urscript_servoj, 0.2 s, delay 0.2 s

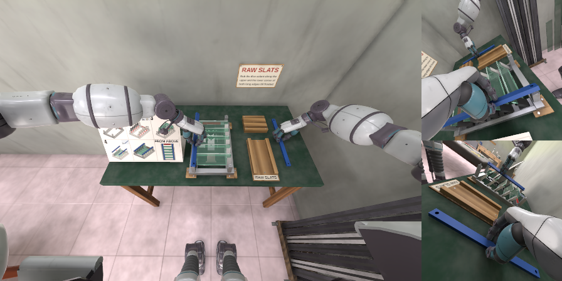R joints 65 58 -78 68 124 -66 -98, 633 -437 22, 0 6 -100, 2 100 6, 16, tips 20 38 153, 33 74 154, 8 74 154. L joints 90 49 -106 112 89 -41 -24, 532 86 129, -2 8 -100, -14 99 8, 7, tips 19 -47 151, 34 -71 154, 9 -78 155. Torso joints 559. Base. Head 0 54. Camera 112 0 729, 58 0 -81, 0 -100 0
servoj([1.1286, 1.0129, -1.3672, 1.1803, 2.1645, -1.1446, -1.7091]) # right
rq_move(221) # right
set_thumb([0.020, 0.038, 0.153]) # right
set_index([0.033, 0.074, 0.154]) # right
set_middle([0.008, 0.074, 0.154]) # right
servoj([1.5710, 0.8626, -1.8485, 1.9602, 1.5553, -0.7137, -0.4166]) # left
rq_move(240) # left
set_thumb([0.019, -0.047, 0.151]) # left
set_index([0.034, -0.071, 0.154]) # left
set_middle([0.009, -0.078, 0.155]) # left
set_torso([0.559])
set_base([0.000, 0.000, 0.0000])
set_head([0.0016, 0.9508])

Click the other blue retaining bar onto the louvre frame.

servoj([1.1294, 1.0052, -1.3647, 1.1654, 2.1694, -1.1513, -1.7170]) # right
rq_move(252) # right
set_thumb([0.021, 0.059, 0.147]) # right
set_index([0.032, 0.065, 0.151]) # right
set_middle([0.008, 0.063, 0.149]) # right
servoj([1.5516, 0.8482, -1.8521, 1.9327, 1.5487, -0.7061, -0.4277]) # left
rq_move(255) # left
set_thumb([0.024, -0.070, 0.142]) # left
set_index([0.031, -0.057, 0.149]) # left
set_middle([0.008, -0.063, 0.148]) # left
set_torso([0.557])
